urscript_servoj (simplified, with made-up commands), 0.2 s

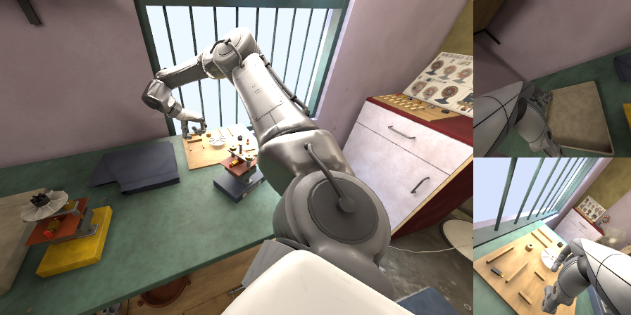R joints 101 63 -122 63 -85 92 -54, 645 -506 78, -3 -2 -100, -41 -91 3, 17, tips 15 25 123, 18 71 124, 7 47 80, -11 43 71. L joints 78 57 -44 115 67 -99 66, 659 189 275, 0 0 -100, -100 0 0, 104, tips 9 10 133, 25 -112 135, 6 -113 135, -11 -113 131. Torso joints 626. Base. Head -54 38. Camera 107 -70 496, 46 -63 -63, -81 -59 0
right: servoj([1.7667, 1.0920, -2.1315, 1.1034, -1.4910, 1.6125, -0.9362])
right: rq_move(212)
right: set_thumb([0.015, 0.025, 0.123])
right: set_index([0.018, 0.071, 0.124])
right: set_middle([0.007, 0.047, 0.080])
right: set_ring([-0.011, 0.043, 0.071])
left: servoj([1.3546, 1.0029, -0.7639, 2.0087, 1.1632, -1.7358, 1.1536])
left: rq_move(0)
left: set_thumb([0.009, 0.010, 0.133])
left: set_index([0.025, -0.112, 0.135])
left: set_middle([0.006, -0.113, 0.135])
left: set_ring([-0.011, -0.113, 0.131])
set_torso([0.626])
set_base([0.000, 0.000, 0.0000])
set_head([-0.9385, 0.6719])

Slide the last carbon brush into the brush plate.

right: servoj([1.6860, 0.9861, -2.1062, 0.8817, -1.5075, 1.5449, -1.0880])
right: rq_move(223)
right: set_thumb([0.016, 0.029, 0.123])
right: set_index([0.018, 0.069, 0.124])
left: servoj([1.3546, 1.0031, -0.7632, 2.0088, 1.1648, -1.7362, 1.1538])
set_base([0.000, 0.000, -0.0001])
